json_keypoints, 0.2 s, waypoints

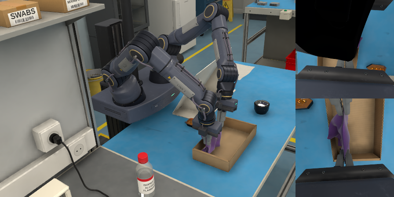R 500 -151 89, -9 20 -98, 100 4 -8, 4. L 504 -46 120, 0 -24 -97, -100 -3 0, 3. Base. Camera 1027 -1099 880, -59 66 -47, 78 63 -8
{"right": {"points": [510.8, -174.8, 205.6, 487.7, -151.0, 89.6, 512.0, -150.0, 87.6]}, "left": {"points": [503.9, -16.7, 236.3, 493.1, -46.4, 120.0, 515.9, -45.6, 119.9]}, "base": [0.0, 0.0, 0.000]}

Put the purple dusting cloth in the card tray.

{"right": {"points": [519.6, -173.8, 203.2, 496.1, -149.9, 87.5, 516.0, -149.1, 85.3]}, "left": {"points": [512.9, -15.7, 231.9, 502.6, -45.7, 115.7, 522.9, -45.0, 115.5]}, "base": [0.1, 0.0, 0.000]}
